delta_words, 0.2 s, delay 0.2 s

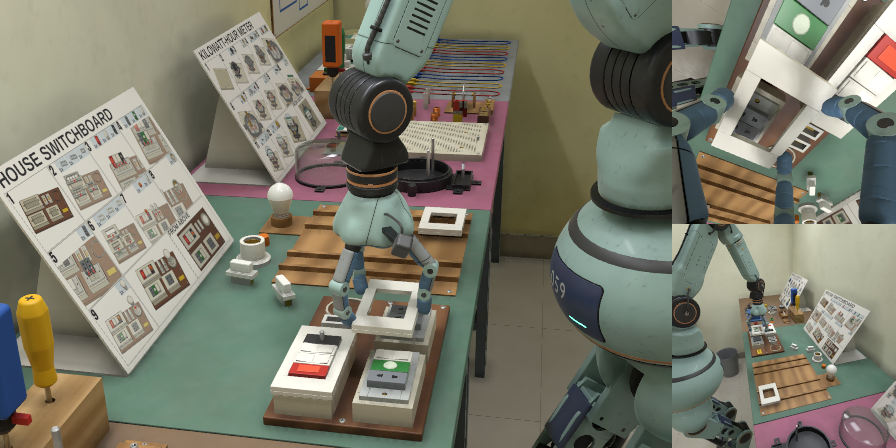R 32 519 980, 1 100 2, -98 0 19, 85, tips 0 -59 147, 39 25 146, -39 23 146. Base. Camera 611, -1 39 92, 100 3 0

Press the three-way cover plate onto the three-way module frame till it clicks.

R left 5 down 12 near 81 tipnear 1 close 15t500514500i492488498m504496499 B500500500
